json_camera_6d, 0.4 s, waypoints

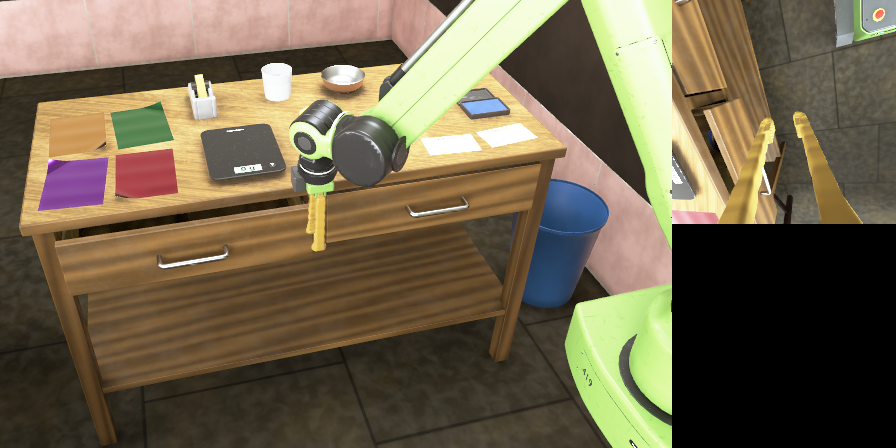R -38 20 1309, -4 69 73, 26 71 -66, 30. Camera 999, 1 -80 -61
{"arm": {"position": [-0.038, 0.020, 1.309], "rotation": [0.966, -0.161, 0.202, 0.255, 0.709, -0.657], "gripper": 0.030}}

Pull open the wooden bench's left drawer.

{"arm": {"position": [-0.182, 0.033, 1.350], "rotation": [0.967, -0.154, 0.203, 0.246, 0.769, -0.590], "gripper": 0.030}}
